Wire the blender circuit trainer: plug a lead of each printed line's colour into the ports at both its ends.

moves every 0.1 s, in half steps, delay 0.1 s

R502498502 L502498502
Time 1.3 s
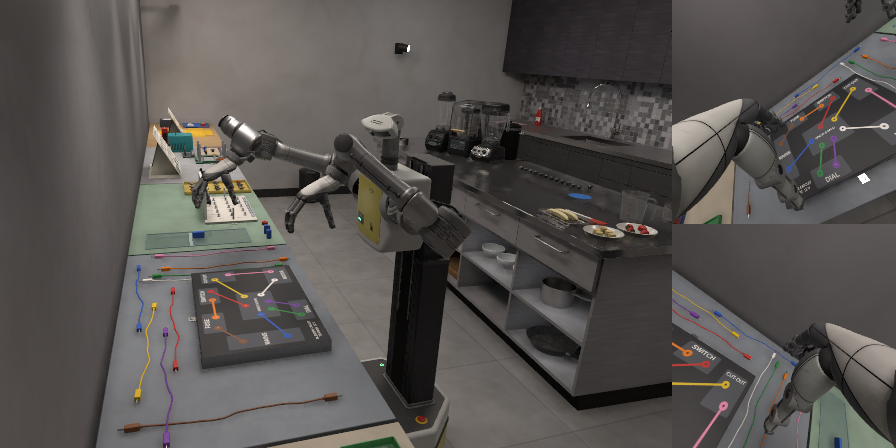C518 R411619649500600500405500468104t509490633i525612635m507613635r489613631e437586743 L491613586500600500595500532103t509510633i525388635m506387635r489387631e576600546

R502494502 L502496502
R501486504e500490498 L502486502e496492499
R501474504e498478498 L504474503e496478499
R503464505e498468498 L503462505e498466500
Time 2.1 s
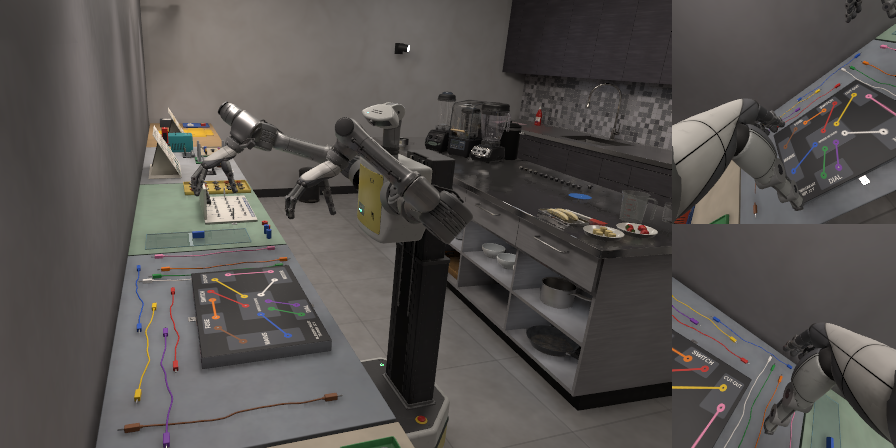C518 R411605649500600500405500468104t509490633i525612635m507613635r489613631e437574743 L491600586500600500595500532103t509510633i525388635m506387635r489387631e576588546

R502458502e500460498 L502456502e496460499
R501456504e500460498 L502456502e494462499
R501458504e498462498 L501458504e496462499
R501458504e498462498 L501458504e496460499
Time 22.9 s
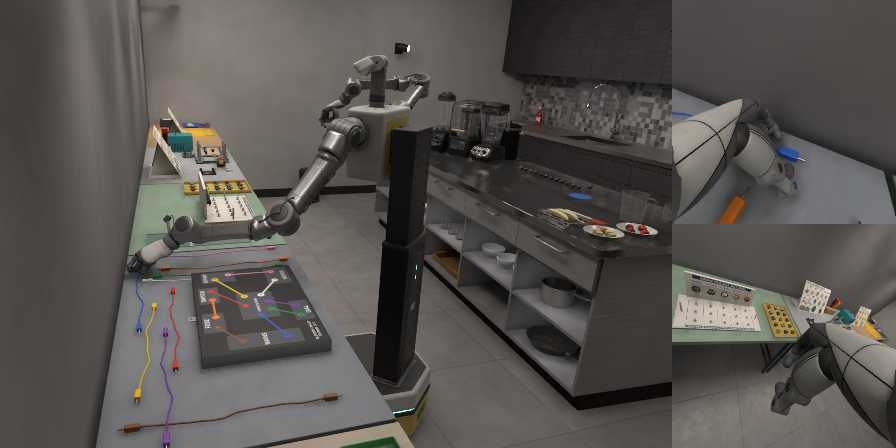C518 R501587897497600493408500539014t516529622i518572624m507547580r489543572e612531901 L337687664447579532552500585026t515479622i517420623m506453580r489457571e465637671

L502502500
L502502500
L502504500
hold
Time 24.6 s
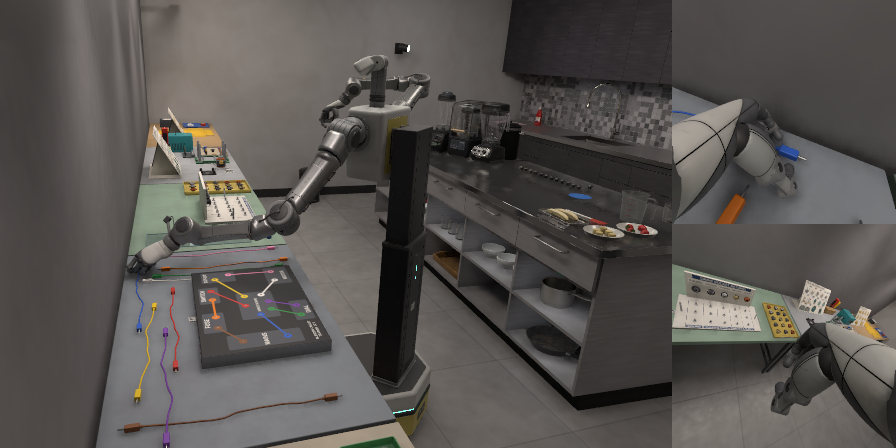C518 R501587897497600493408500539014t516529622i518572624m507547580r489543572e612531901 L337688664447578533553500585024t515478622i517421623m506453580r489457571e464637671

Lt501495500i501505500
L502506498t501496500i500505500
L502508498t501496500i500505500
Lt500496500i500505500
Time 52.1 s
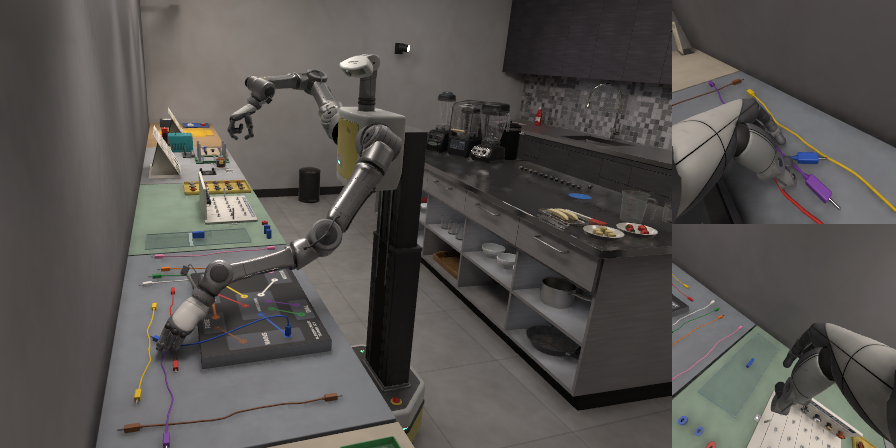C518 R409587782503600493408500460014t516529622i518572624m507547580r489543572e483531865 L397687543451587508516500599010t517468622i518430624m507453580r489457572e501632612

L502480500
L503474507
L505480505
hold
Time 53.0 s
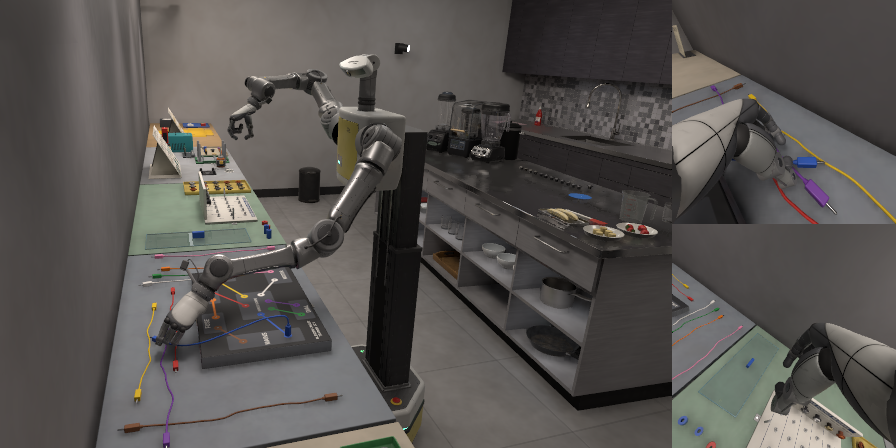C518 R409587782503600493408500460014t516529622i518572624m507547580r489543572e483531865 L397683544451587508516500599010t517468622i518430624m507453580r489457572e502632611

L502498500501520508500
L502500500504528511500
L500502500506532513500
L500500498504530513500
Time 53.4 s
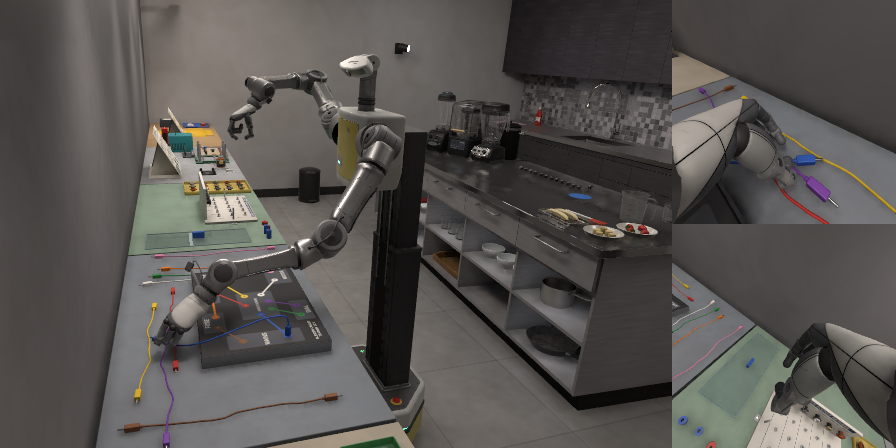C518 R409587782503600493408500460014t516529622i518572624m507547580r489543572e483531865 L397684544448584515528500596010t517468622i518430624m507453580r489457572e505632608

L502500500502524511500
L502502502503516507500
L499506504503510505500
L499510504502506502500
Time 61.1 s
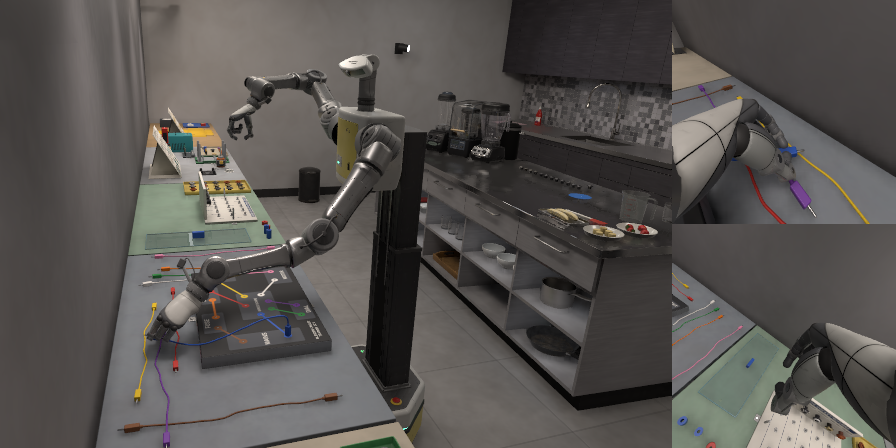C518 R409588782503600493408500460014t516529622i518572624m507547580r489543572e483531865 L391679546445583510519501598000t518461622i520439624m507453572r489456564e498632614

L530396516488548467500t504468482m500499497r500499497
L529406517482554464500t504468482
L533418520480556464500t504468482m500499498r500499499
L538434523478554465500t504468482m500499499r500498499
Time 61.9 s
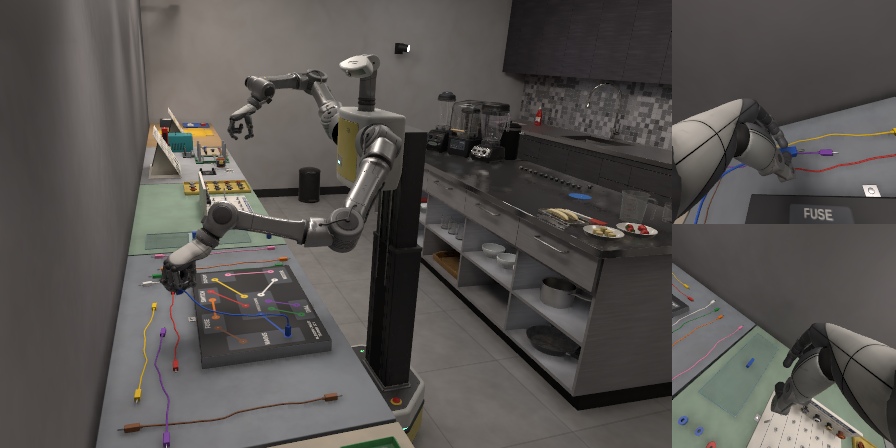C518 R409587782503600493408500460014t516529622i518572624m507547580r489543572e483531865 L408652554493600501580505560000t518461622i520438624m507452568r489453560e516618591

L561502533464554483500t504468482e566486471
L561506535464552485500t504468482e570486474
L561504535463552489500t504468482
L563506534463552493500t504468482
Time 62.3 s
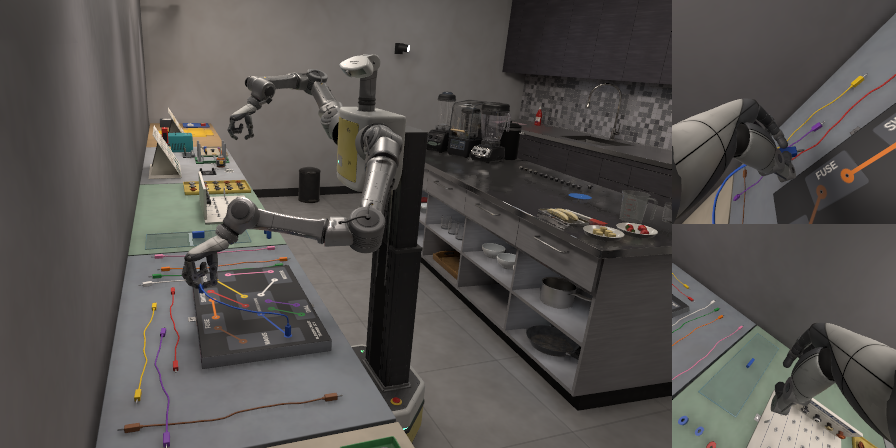C518 R409587782503600493408500460014t516529622i518572624m507547580r489543572e483531865 L422652561500596472598506520000t518461622i520438624m507452568r489453560e535614584

L567506532462552499500t504468482
L569508533461552503500t504468481
L571508533462550505500t504468481
L575508534462550509500t504468481
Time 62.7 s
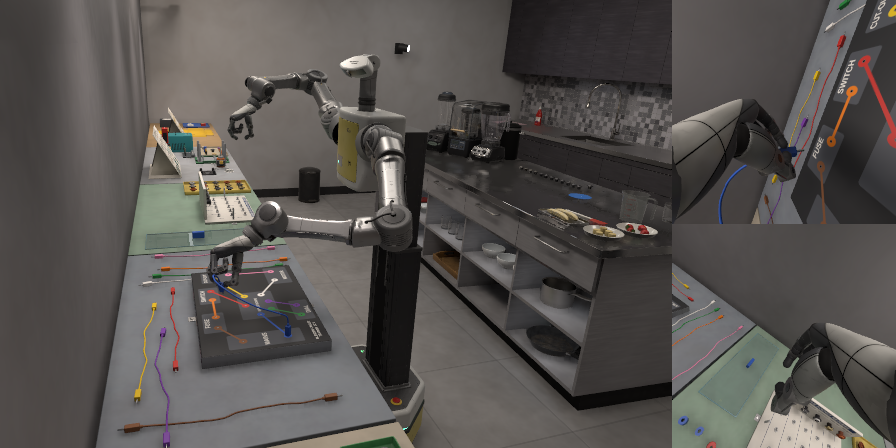C518 R409587782503600493408500460014t516529622i518572624m507547580r489543572e483531865 L435653567484584448598507481000t518461622i520438624m507452568r489453560e555610581

L577508536463550514500t504468481
L583512537464552518500t505468481
L585522536468550519500t505468481
L579544533474540518500t505468481
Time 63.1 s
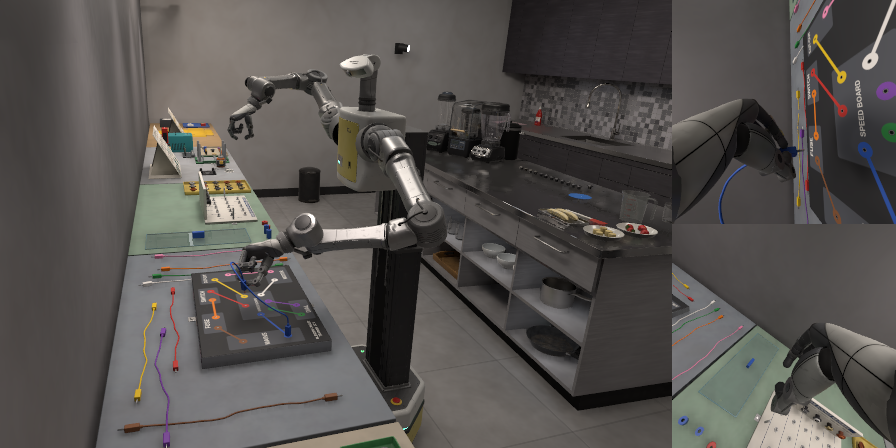C518 R409587782503600493408500460014t516529622i518572624m507547580r489543572e483531865 L448654574458568440586509450000t518461622i520438624m507452568r489453560e573609584

L562564526483530513500t505468481
L538562515490516508500t505468481
L515546507t504470483i506528481
L504530503t503475487i504524485m500499498r500500499
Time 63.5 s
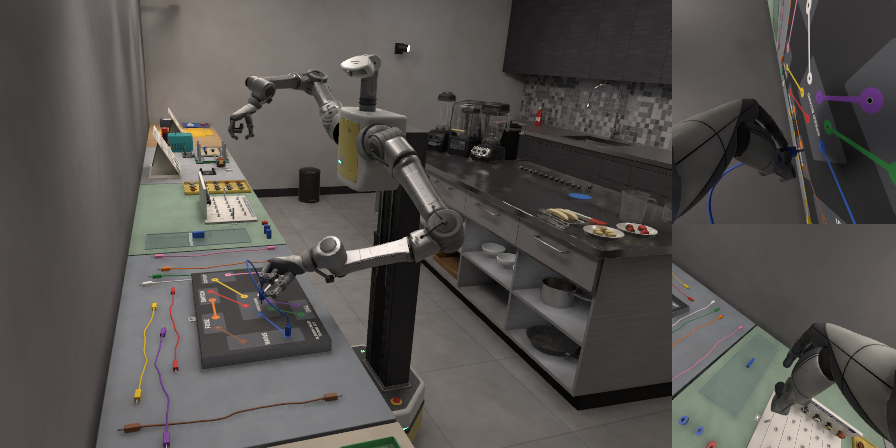C518 R409587782503600493408500460014t516529622i518572624m507547580r489543572e483531865 L459665578442557442575509434000t518461622i520438624m507452568r489453560e589617595

L502518500t503480490i504519489r500499498
L504508501t502485493i502514493
Lt502485493r499500500
Lt502485493m500500501r500501501
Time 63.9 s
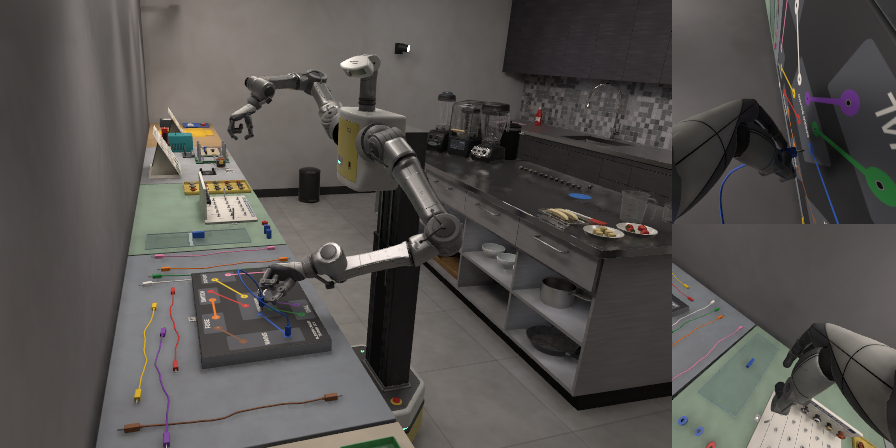C518 R409587782503600493408500460014t516529622i518572624m507547580r489543572e483531865 L459669578442557442575509434000t518461622i519438624m507451566r489452559e590621597

hold
hold
hold
hold
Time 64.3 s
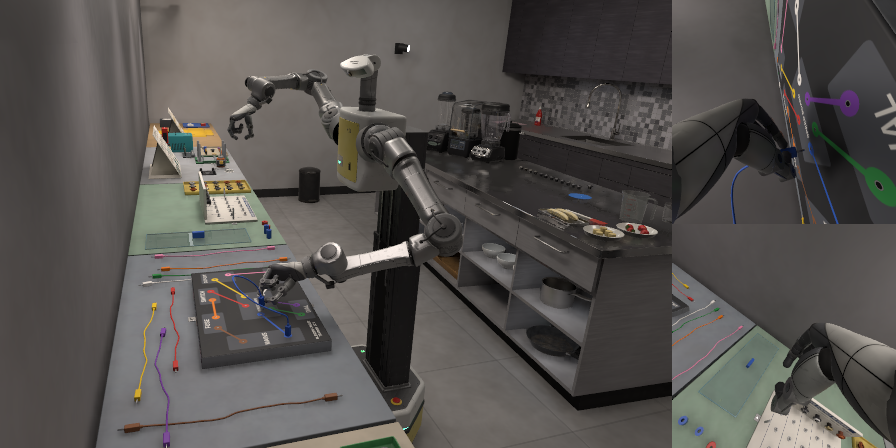C518 R409587782503600493408500460014t516529622i518572624m507547580r489543572e483531865 L459669578442557442575509434000t518461622i519438625m507451567r489453560e590621597

hold
L504506501495500507500
L504512503490500512500
L504514503490500508500t502484493i504517491m500501501
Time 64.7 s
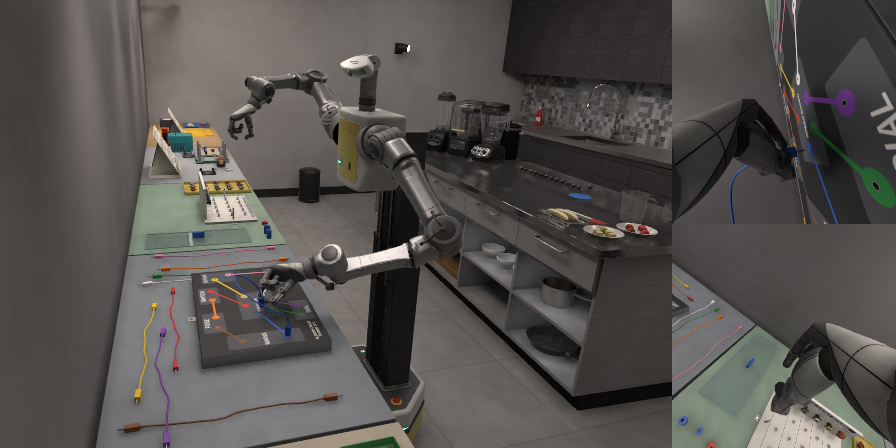C518 R409587782503600493408500460014t516529622i518572624m507547580r489543572e483531865 L459670578440554441575510434000t518461622i519438625m507451567r489453560e590623599

L502510502t502486494i503515492
L502508500t502486494
L502508500t502486494
L502506498t502486494
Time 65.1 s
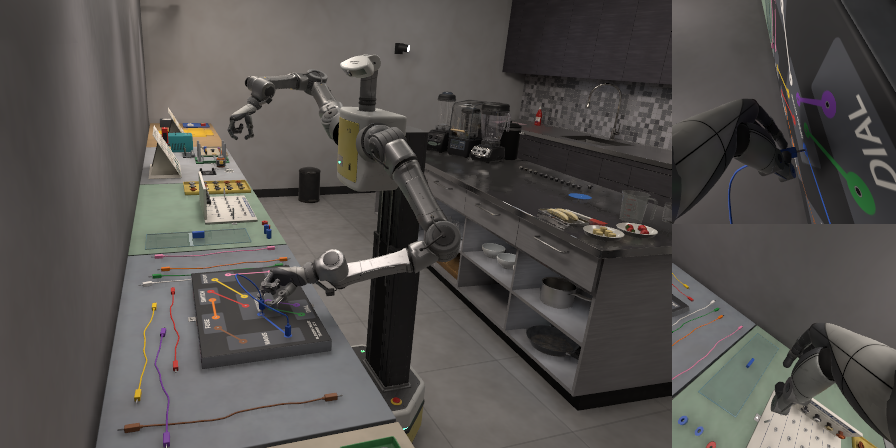C518 R409587782503600493408500460014t516529622i518572624m507547580r489543572e483531865 L459672578439551439574509434000t518461622i519438625m507452568r489453560e591629604

L502506500t502486494
L502508500t502482492i504519489
Lt503479490i505522486
L502504498t502480491
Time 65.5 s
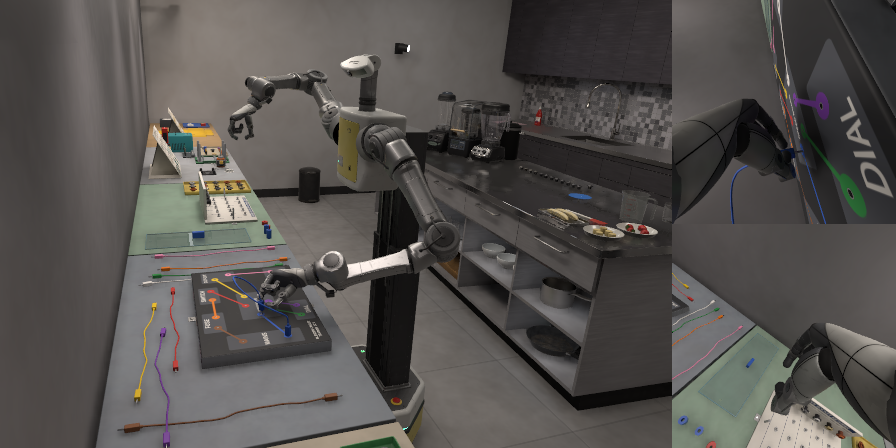C518 R409587782503600493408500460014t516529622i518572624m507547580r489543572e483531865 L459673579439550439574509434000t518460621i519438625m507452568r489453560e590630605

Lt502480491
Lt503477489i506525483
Lt503474487i507528480
Lt503471485i507531477
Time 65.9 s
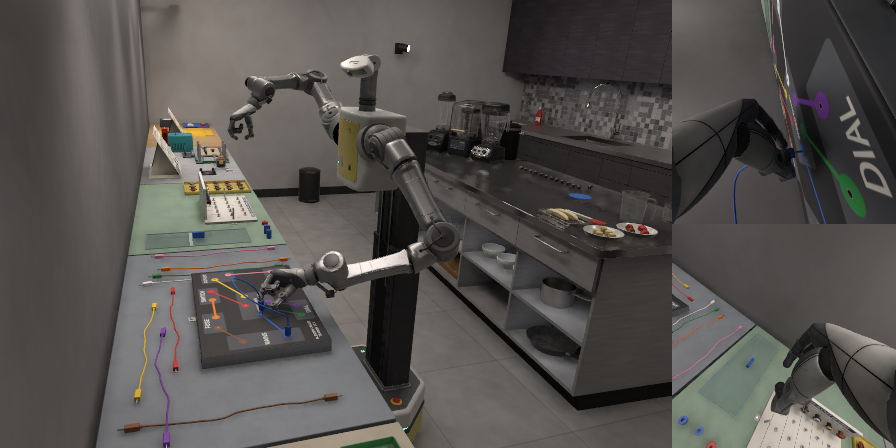C518 R409587782503600493408500460014t516529622i518572624m507547580r489543572e482532865 L459673579439550439574509434000t518460621i519438625m507452568r489453560e590630605

Lt504470484i508532475
L502500498t503471484
L502490500t501479491i508535471
L502484502t499493502i506527480m500499499r500499500
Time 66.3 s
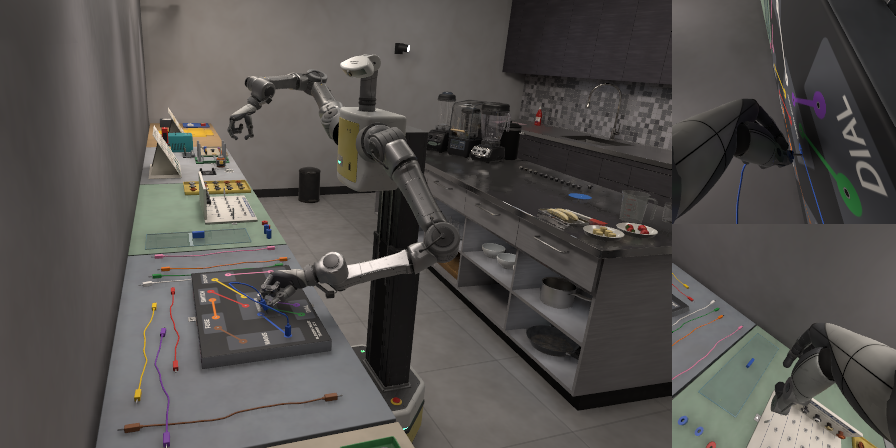C518 R409587782503600493408500460014t516529622i518572624m507547580r489543572e482532865 L459673578439551439574509434000t522443611i519442624m507452568r489453560e590630605

L500488502502500502500t498498505i505522486m500499498r500499499
L498496502t498499505i504520486
L500502500502500502500t499495503i506524483m500501500
Lt499491501i506527479m500501501r500501501
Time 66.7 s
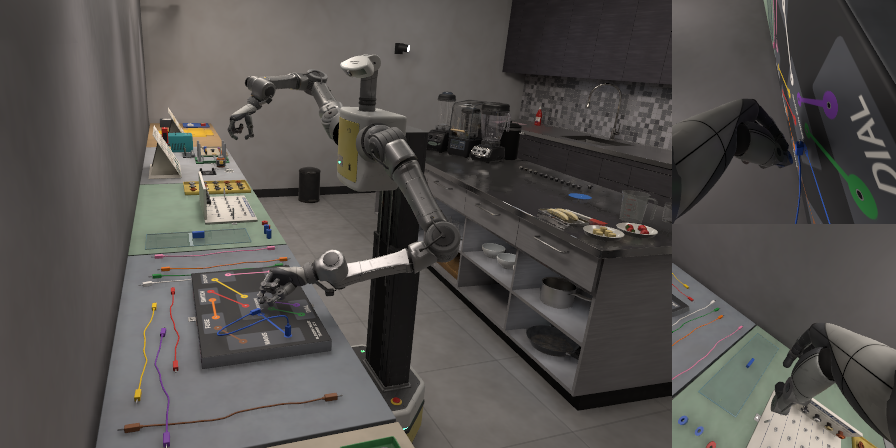C518 R409587782503600493408500460014t516529622i518572624m507547580r489543572e483531865 L458672579439550439574511434000t522444612i519441625m507451566r489453559e590629605

L502500500t499489499i507530476
Lt500486497i508532472
L502498500t499489499i507531475m500499499r500499499
Lt499494502i506527480m500499498r500499498
L504498501t498497503i505524484m500499497
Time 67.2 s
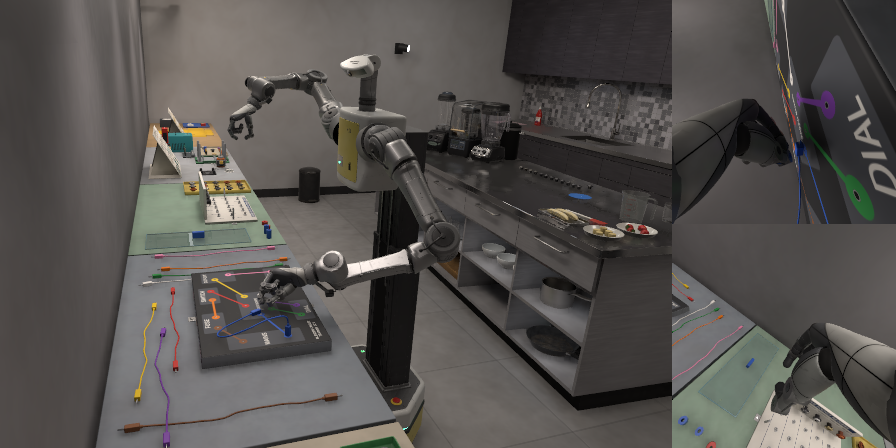C518 R409587782503600493408500460014t516529622i518572624m507547580r489543572e483531865 L458672578438550439574511434000t522442611i519441625m507451566r489453559e590630605

L512488510t498502505i504518488m500501501r500501501
L526474523t497517508i501501495m500501506r500502505
L538450535t495529509i499486498m500504511r500502509
L545424543t494530509i498483499m500501509r500504508
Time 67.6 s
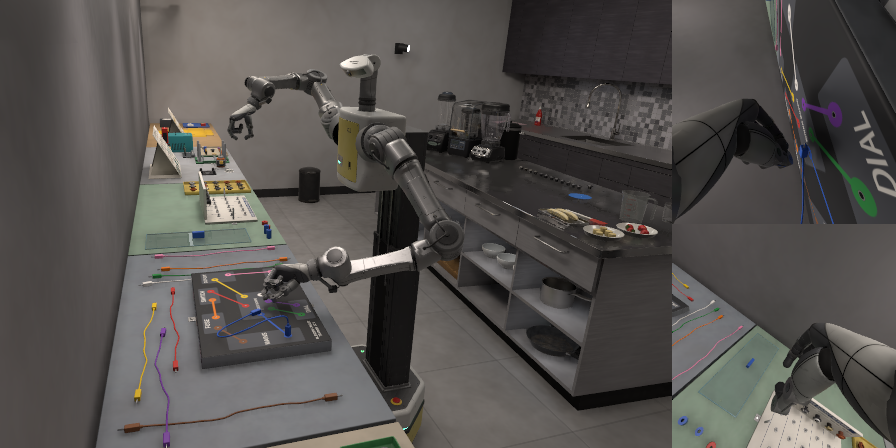C518 R409587782503600493408500460014t516529622i518572624m507547580r489543572e483531865 L462669582439551439574511434000t521446612i519440625m507452569r489454561e593628606

L535400533507496493500m500500507r500502508
L519388518519492483500t498509502i499494500m500499506r500501505
L500394502531488473500
L486410489541484465500
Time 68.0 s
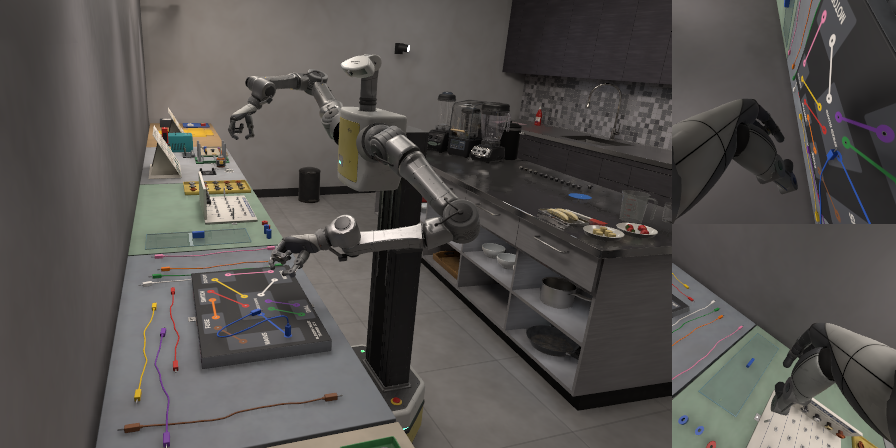C518 R409587782503600493408500460014t516529622i518572624m507547580r489543572e483531865 L468648588445561443578511438018t516474621i517425624m507453579r489457571e600610597

L476432477543482465500t500500501
L468452472541484467500
L469468468537486474500
L473478467532486479500
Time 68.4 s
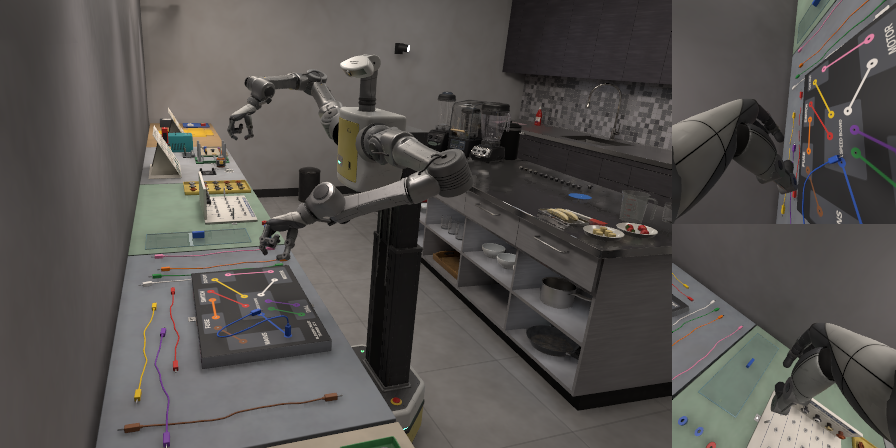C518 R409587782503600494408500460014t516529622i518572624m507547580r489543572e482532865 L463637583470586460586508450019t516474622i517425624m507453580r489457571e584570578

L479486470529486483500
L481490470527488485500
L481494472527488487500
L478494474529488487500
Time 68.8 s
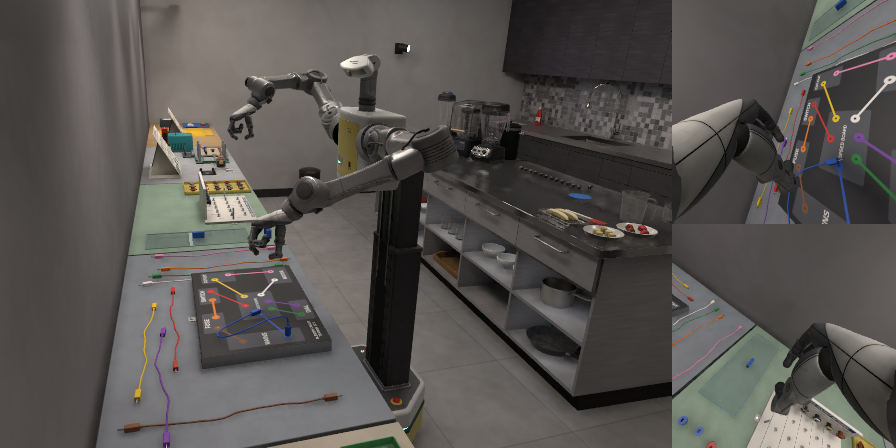C518 R409587782503600494408500460014t516529622i518572624m507547580r489543572e483531865 L458635576485597480592506462019t516474622i517425624m507453580r489457571e570555575

L475496471533488484500
L470496466540486483500
L464498461546482484500
L462500452552478483500
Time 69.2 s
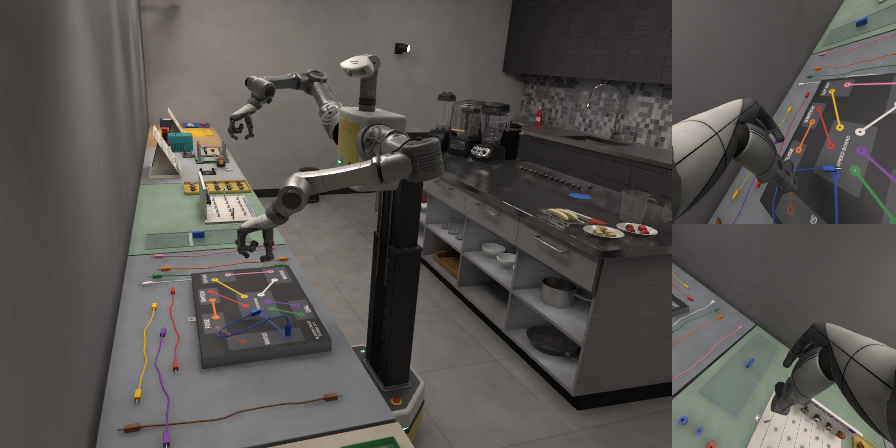C518 R409587782503600493408500460014t516529622i518572624m507547580r489543572e483531865 L453635571496600502596504471019t516474622i517425624m507453580r489457571e563561573

L459506448556478484500
L457510445555478486500
L459514446551478489500
L464514451544480492500
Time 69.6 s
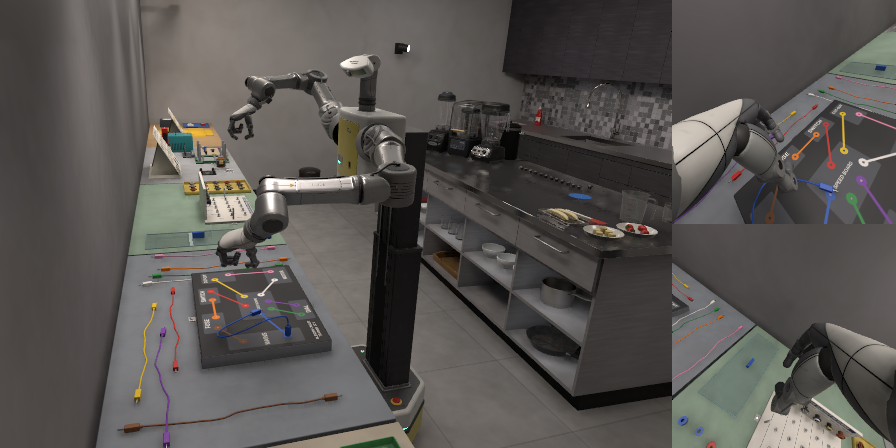C518 R409587782503600494408500460014t516529622i518572624m507547580r489543572e483531865 L444636561503591542599502488019t516474622i517425624m507453580r489457571e547578572

L474514465534486494500
L486510477523490496500
L496504489511494498500
L501498496
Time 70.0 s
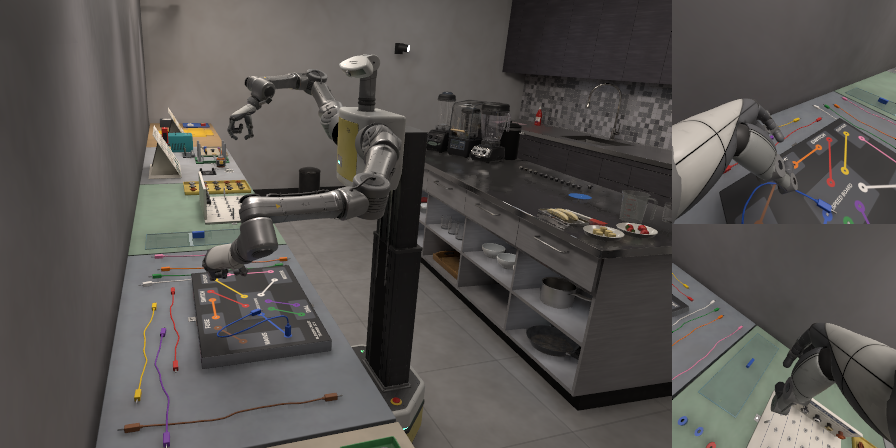C518 R409587782503600494408500460014t516529622i518572624m507547580r489543572e483531865 L438638555502578562600500497019t516474622i517425624m507453580r489457571e531587574

L502498500500498500500
hold
hold
L502498500 B498502498
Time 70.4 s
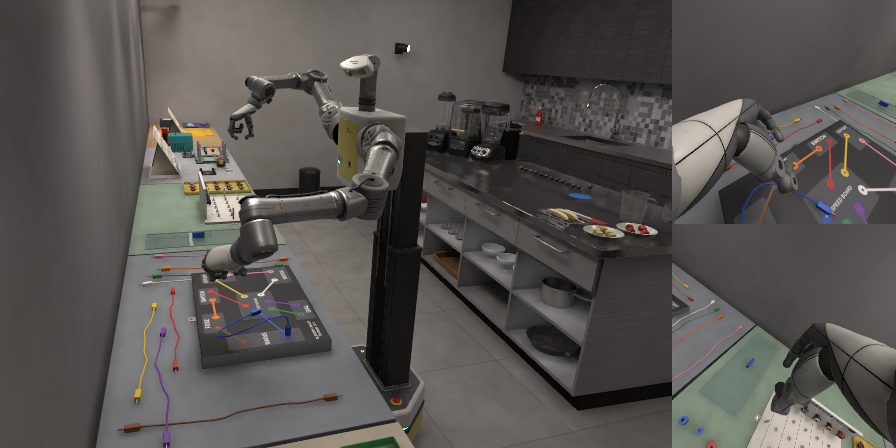C518 R409587782503600493408500460014t516529622i518572624m507547580r489543572e483531865 L438638555501578563600500498019t516474622i517425624m507453580r489457571e529587575

B495506494
B491512490
B486518485
B481523480
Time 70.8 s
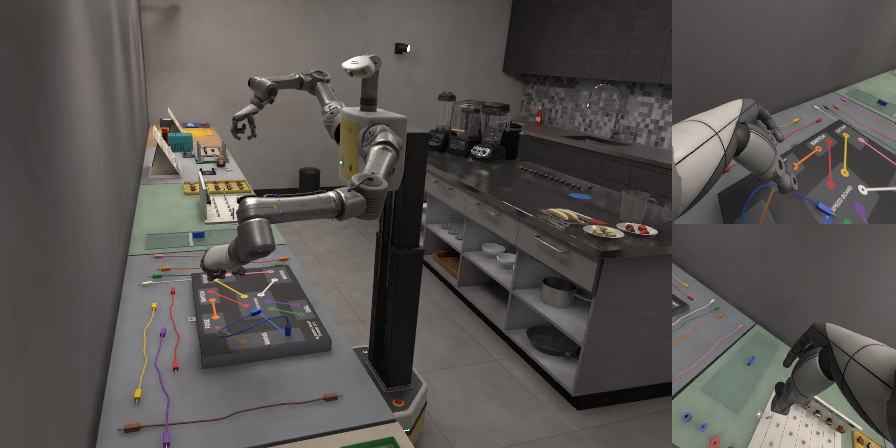C518 R413588783503600493407500462014t516529622i518572624m507547580r489543572e488531864 L437638555503578562600500496019t516474622i517425624m507453580r489457571e530587573

B478528475
B475533471
B471538467
B467542463
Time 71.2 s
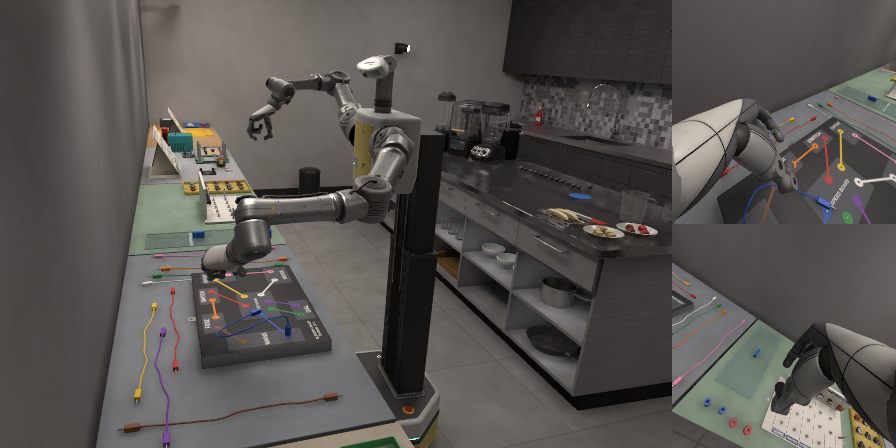C518 R431587784502600493405500470014t516529622i518572624m507547580r489543572e510531860 L438638555507578562599500489019t516474622i517425624m507453580r489457571e531587567

B465545460
B463549457
B461552455
B459555452
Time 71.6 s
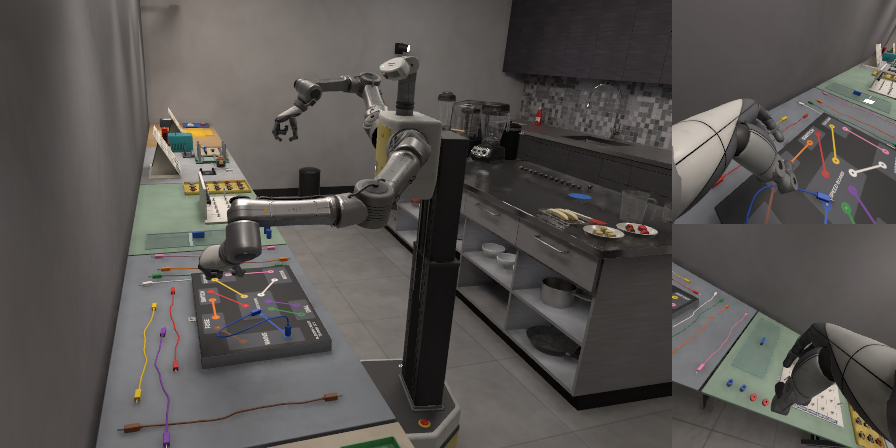C518 R459587783501600493402500481014t516529622i518572624m507547580r489543572e545531850 L438638555515578561597500477019t516474622i517425624m507453580r489457571e531587556

B457557450
B456559449
B455560448
B456559448
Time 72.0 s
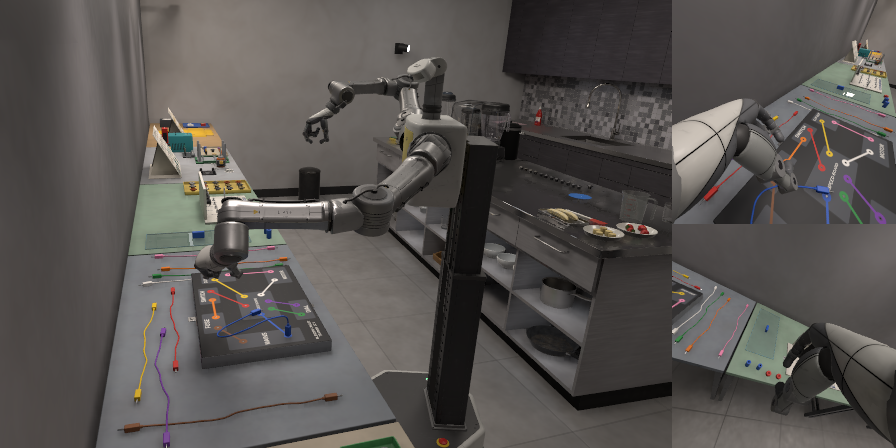C518 R492587777500600493400500496014t516529622i518572624m507547580r489543572e586531831 L437638555524578558593500462019t516474622i517425624m507453580r489457571e530587542

B456559448
B456558450
B457557450
L502498500 B458556451
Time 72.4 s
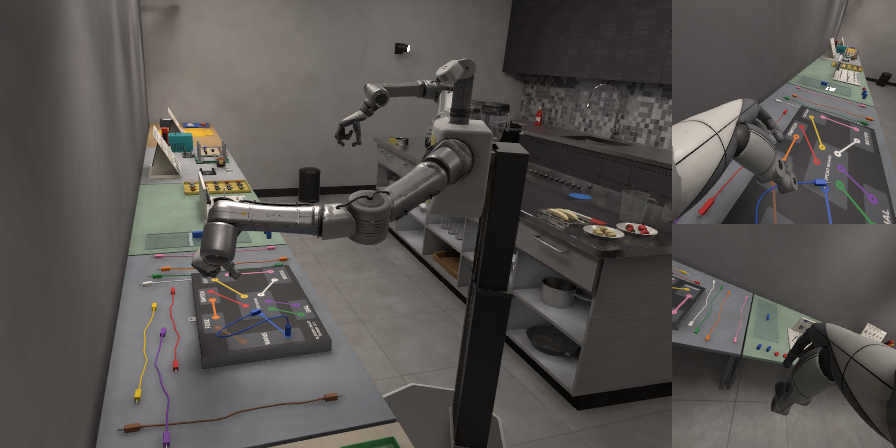C518 R525587766499600493401500511014t516529622i518572624m507547580r489543572e626531805 L437638555532578554586500449019t516474622i517425624m507453580r489457571e527587529

B460553454
B462550457
B464547459
B467543462
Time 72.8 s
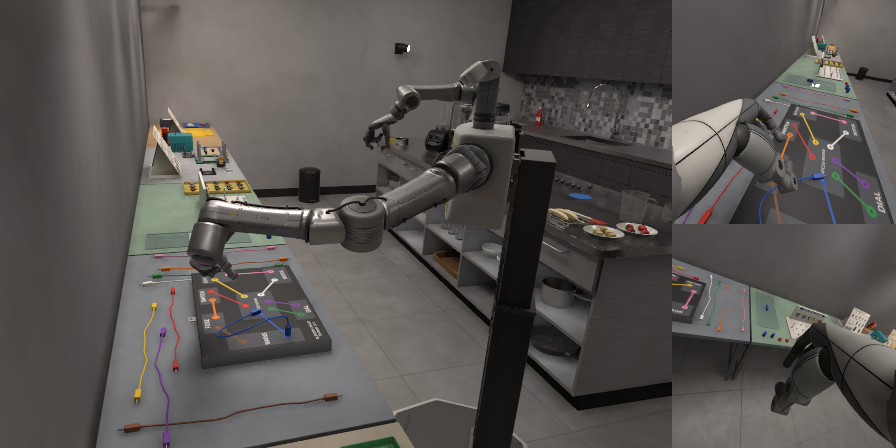C518 R553587752498600493403500525014t516529622i518572624m507547580r489543572e659531777 L437638555539578549578500438019t516474622i517425624m507453580r489457571e522587516

B470539466
B474534470
B477530474
B481524478
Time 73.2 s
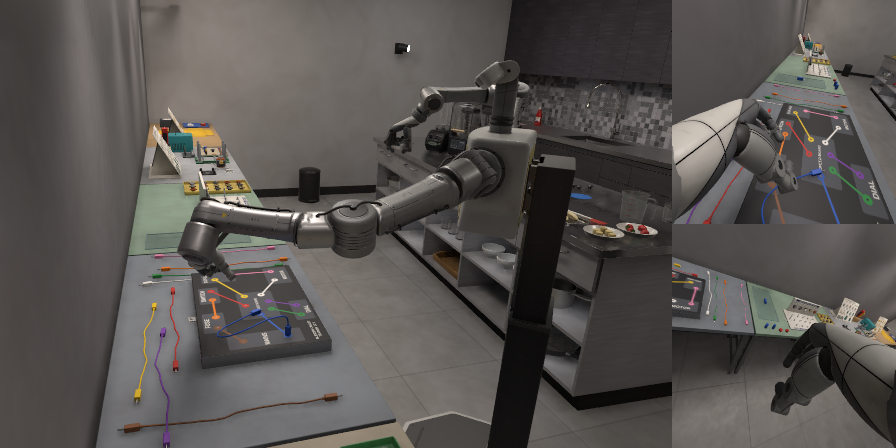C518 R571587740498600493406500534014t516529622i518572624m507547580r489543572e680531753 L437638555544578545572500430019t516474622i517425624m507453580r489457571e517587508

B485519483
B489513488
B494508493
hold
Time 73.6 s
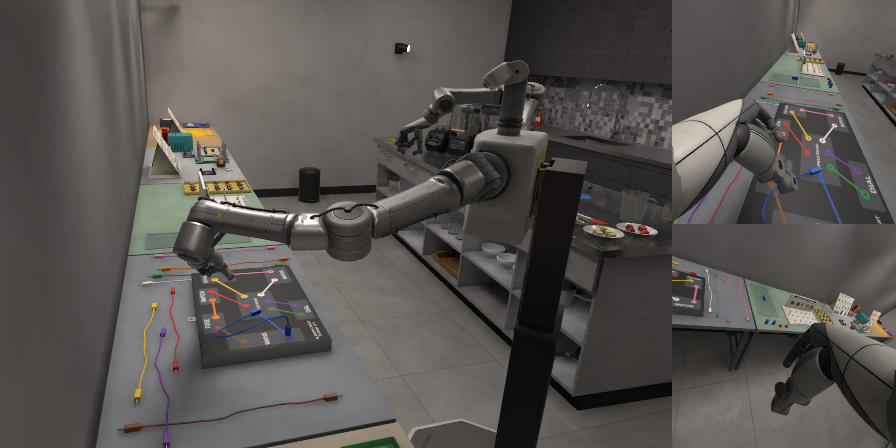C518 R579587734497600494408500538014t516529622i518572624m507547580r489543572e690531740 L437638555546578543568500427019t516474622i517425624m507453580r489457571e515587504

hold
hold
hold
hold
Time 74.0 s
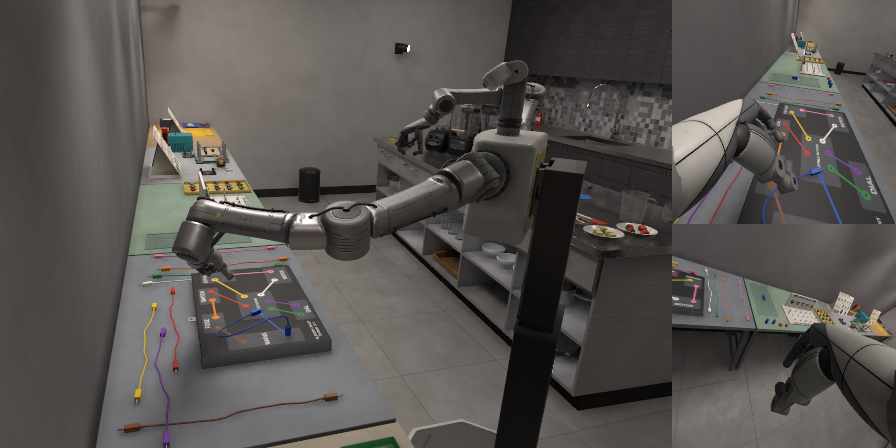C518 R579588734497600493408500538014t516529622i518572624m507547580r489543572e691531739 L436639555546578543568500427019t516474622i517425624m507453580r489457571e514587503

hold
hold
hold
hold
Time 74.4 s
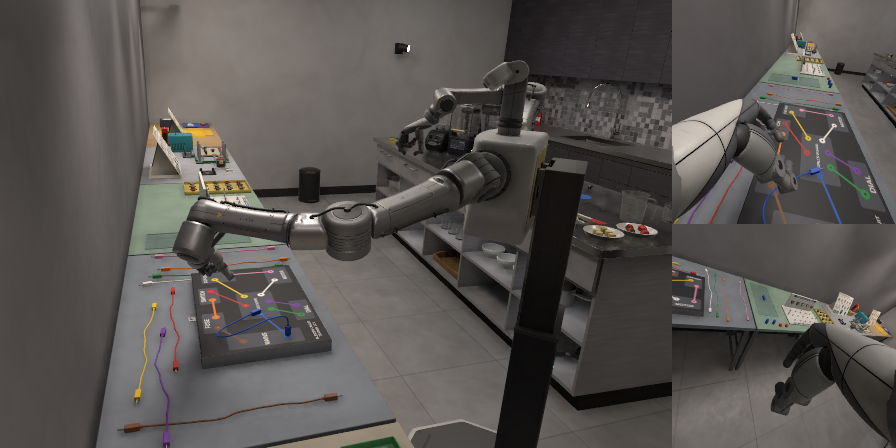C518 R580587734497600493408500538014t516529622i518572624m507547580r489543572e691531738 L436638555546578543568500427019t516474622i517425624m507453580r489457571e514587503

hold
L512512510
L520528522
L528550538
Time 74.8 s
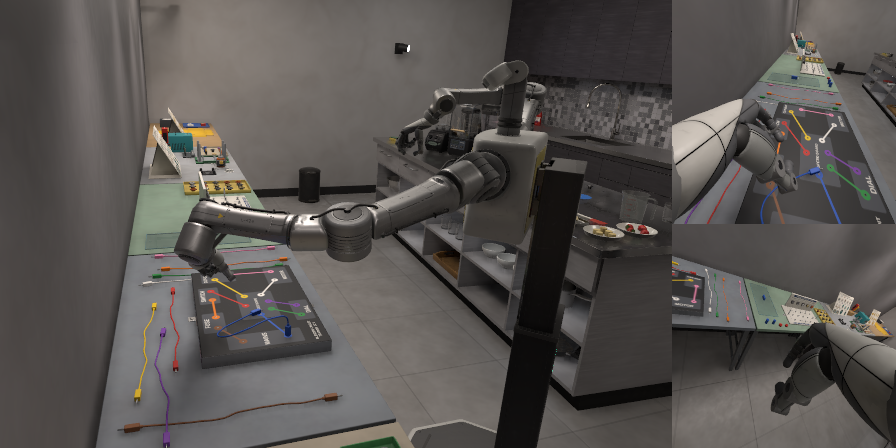C518 R580587734497600493408500538014t516529622i518572624m507547580r489543572e691531738 L438641557546578543568500427019t516474622i517425624m507453580r489457571e515588503

L534566547500498502500
L537582551
L538590550500498502500
L535590543e510544512
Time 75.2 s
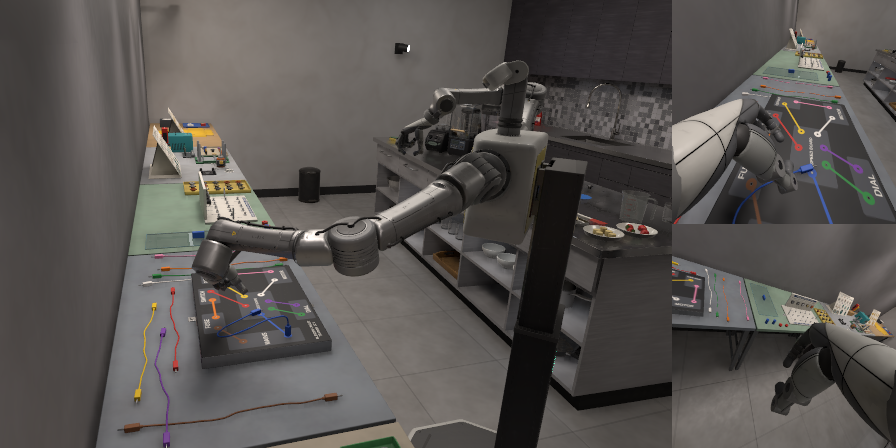C518 R580587734497600493408500538014t516529622i518572624m507547580r489543572e691531738 L444656566545578543569500427019t516474622i517425624m507453580r489457571e518595501

L528584534500498502500e505540515
L518564522
L510542510
L506522503
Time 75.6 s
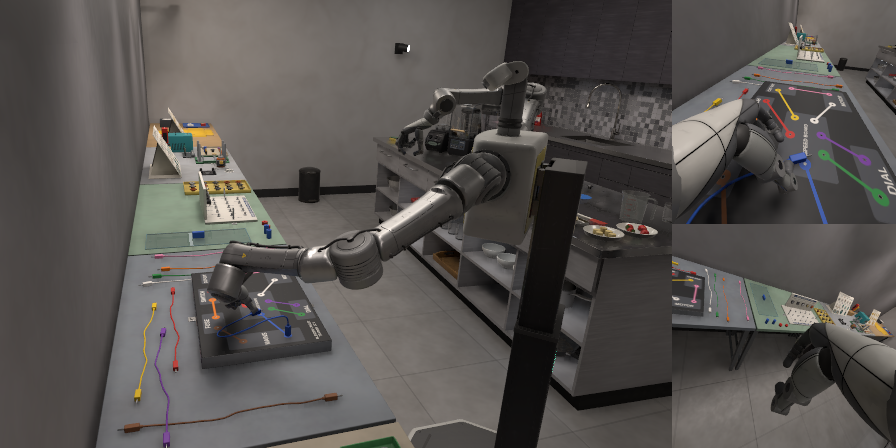C518 R580587734497600493408500538014t516529622i518572624m507547580r489543572e691531738 L449672573544579543570500428019t516474622i517425624m507453580r489457571e520604503

L506514501
L504506501
hold
hold
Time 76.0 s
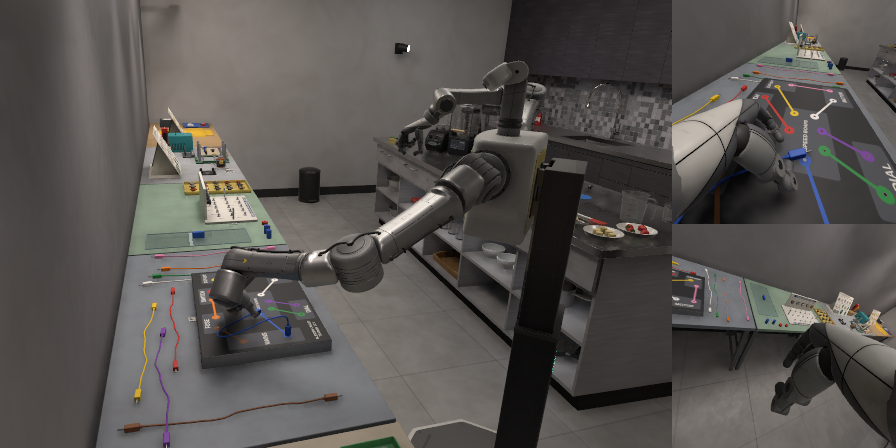C518 R580587734497600493408500538014t516529622i518572624m507547580r489543572e691531738 L449675573544579543570501428019t516474622i517425624m507453580r489457571e521606505

L511506506498498500500t500498500i500502500
L520516512t501495500i501505500
L522520512t501495500
L516518511500500502500t501495500i501505500
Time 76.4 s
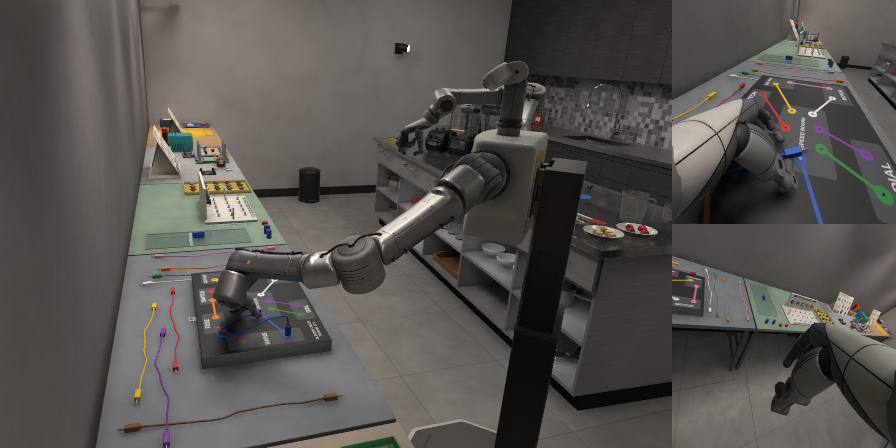C518 R580587734497600493408500538014t516529622i518572624m507547580r489543572e691531738 L452678575544579543570500429013t516470622i518428624m507453580r489457571e522607504

L511512508t501495500i500505500
L508506503t501495500i500505500
L504504501t501496500i500505500
Lt501496500i501505500
